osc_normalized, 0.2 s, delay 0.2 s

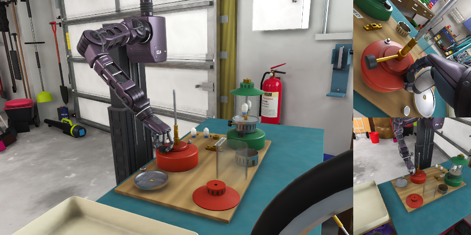R 389 -487 914, -1 0 -100, 100 7 -1, 29, tips 13 19 104, 20 61 105, 5 60 105, -8 34 55, -18 32 49. Base. Camera 862 -1260 1281, -45 85 -28, 89 46 -4

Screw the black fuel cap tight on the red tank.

[-0.002, 0.002, 0.000, 0.003, 0.000, 0.093, 0.29, 0.000, 0.000, 0.000, 0.000, 0.000, 0.000, 0.000, 0.000, 0.000, 0.000, 0.000, 0.000, 0.000, 0.000, 0.000, 0.000, 0.000, 0.000]
